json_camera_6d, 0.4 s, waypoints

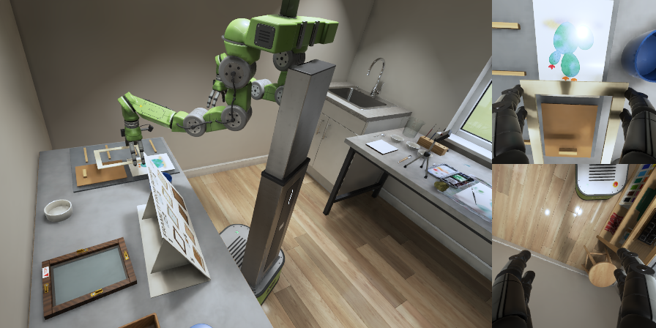R -168 -369 1673, -15 82 55, -57 39 -73, 126, tips 18 -74 147, 18 74 147, -18 74 147, -18 -74 147. L -521 -48 1284, -13 81 57, 50 55 -67, 126, tips 18 80 143, 18 -81 143, -18 -81 142, -18 80 143. Base. Camera 845, 15 -82 -55
{"right": {"position": [-0.168, -0.369, 1.673], "rotation": [0.811, 0.418, -0.410, -0.567, 0.387, -0.727], "gripper": 0.126, "thumb": [0.018, -0.074, 0.147], "index": [0.018, 0.074, 0.147], "middle": [-0.018, 0.074, 0.147], "ring": [-0.018, -0.074, 0.147]}, "left": {"position": [-0.521, -0.048, 1.284], "rotation": [0.856, -0.192, 0.479, 0.498, 0.549, -0.671], "gripper": 0.126, "thumb": [0.018, 0.080, 0.143], "index": [0.018, -0.081, 0.143], "middle": [-0.018, -0.081, 0.142], "ring": [-0.018, 0.080, 0.143]}, "base": [0.000, 0.000, 0.000]}

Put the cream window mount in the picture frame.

{"right": {"position": [-0.168, -0.369, 1.673], "rotation": [0.811, 0.418, -0.410, -0.567, 0.389, -0.726], "gripper": 0.126, "thumb": [0.018, -0.074, 0.147], "index": [0.018, 0.074, 0.147], "middle": [-0.018, 0.074, 0.147], "ring": [-0.018, -0.074, 0.147]}, "left": {"position": [-0.541, 0.011, 1.183], "rotation": [0.853, -0.188, 0.488, 0.504, 0.539, -0.674], "gripper": 0.126, "thumb": [0.018, 0.053, 0.150], "index": [0.018, -0.037, 0.151], "middle": [-0.018, -0.038, 0.151], "ring": [-0.018, 0.035, 0.151]}, "base": [0.000, 0.000, 0.000]}
